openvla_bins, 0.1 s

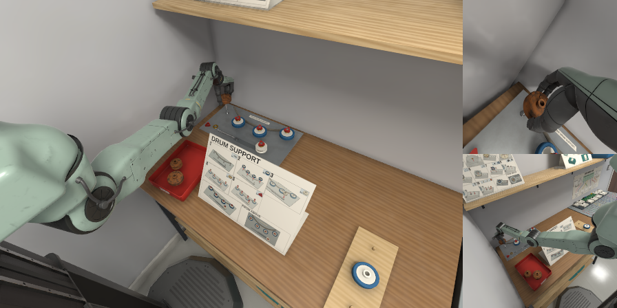R -38 -309 1239, 10 64 76, 43 -72 55, 66, tips 20 13 149, 31 98 150, 8 99 150, -14 52 67. Base. Camera 855, -10 -64 -76

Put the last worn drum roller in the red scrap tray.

126 133 125 128 128 128 114 128 128 128 128 128 128 128 128 128 128 128 128 128 128 128
